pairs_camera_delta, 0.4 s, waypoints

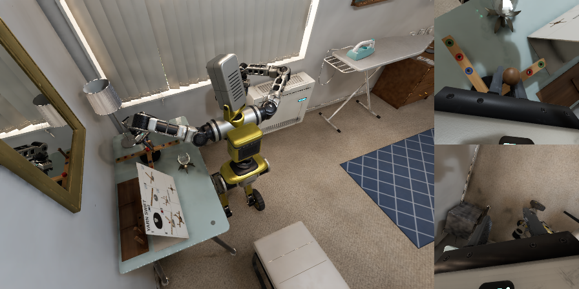R 193 -400 1624, 7 64 76, 89 31 -34, 64. L -431 14 1370, 51 70 50, -41 71 -57, 15. Base. Camera 1947, -7 -64 -76

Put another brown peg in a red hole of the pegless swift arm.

R: position x=+0 y=+0 z=+0 rotation rx=-0.1 ry=-0.3 rz=-0.1 | L: position x=+55 y=-50 z=+70 rotation rx=-0.5 ry=-7.8 rz=-9.1 grip=-15 | base forward=+0 left=+0 turn_left=+0.0
